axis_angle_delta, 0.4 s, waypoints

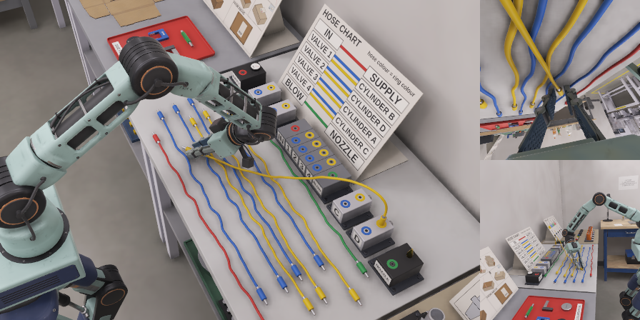R 475 170 24, -40 58 -71, -81 -58 -1, 22. Base. Camera 149 -757 1121, 29 58 -76, 90 -44 0

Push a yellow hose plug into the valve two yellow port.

position: -0.4 0.6 -0.5; rotation: 0.68 0.56 0.48 0.4; gripper: 0.0
base: 0.0 0.0 0.0
